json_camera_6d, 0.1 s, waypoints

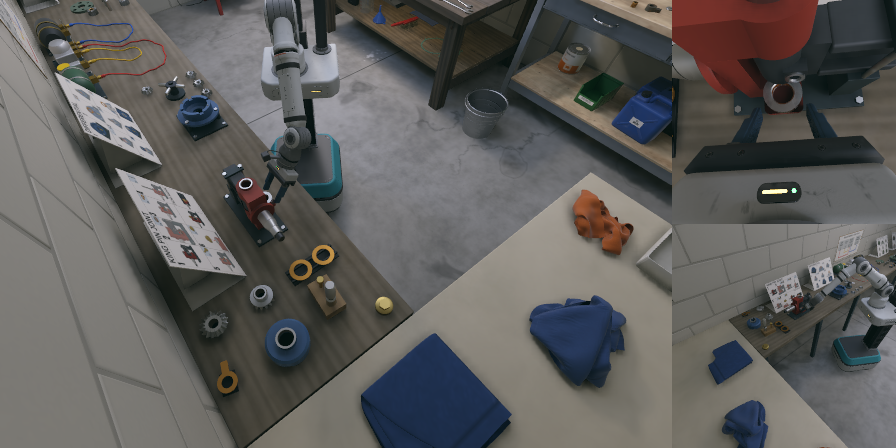R -224 -108 1236, -45 74 49, -60 -66 45, 63. Base. Camera 1059, -2 -55 -84
{"arm": {"position": [-0.224, -0.108, 1.236], "rotation": [-0.663, 0.092, -0.743, -0.598, -0.663, 0.451], "gripper": 0.063}, "base": [0.000, 0.000, 0.000]}

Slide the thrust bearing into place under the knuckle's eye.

{"arm": {"position": [-0.214, -0.115, 1.240], "rotation": [-0.658, 0.100, -0.746, -0.602, -0.665, 0.442], "gripper": 0.063}, "base": [0.001, 0.000, 0.000]}
